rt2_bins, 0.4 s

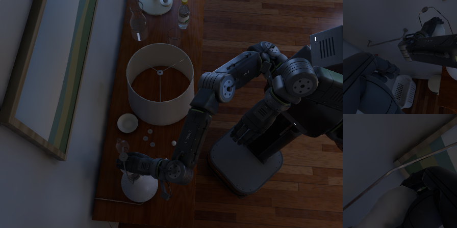R 713 -217 528, 16 -46 -87, 60 -66 45, 62, tips 12 4 104, 18 78 105, 3 79 105, -11 73 102, -22 68 93. L 409 -45 761, 0 0 -100, -100 0 0, 81, tips 13 10 103, 18 -89 104, 3 -89 105, -11 -90 102, -24 -88 86. Camera 743 23 1554, -24 -27 -93, -76 65 1

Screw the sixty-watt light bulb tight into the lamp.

0 128 128 128 128 128 128 36 127 124 128 128 129 128 129 129 128 128 133 128 127 132 127 128 128 128 128 128 128 0 128 128 128 128 128 128 128 128 128 128 128 128 128 128 128
